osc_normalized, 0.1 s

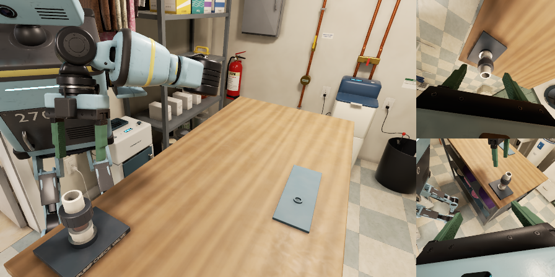R 401 -232 1111, 7 76 -64, 93 18 31, 110. L 476 77 1039, 32 -14 -94, 57 82 7, 80. Base. Camera 971 118 1328, -78 40 -49, 43 90 5

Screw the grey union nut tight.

done
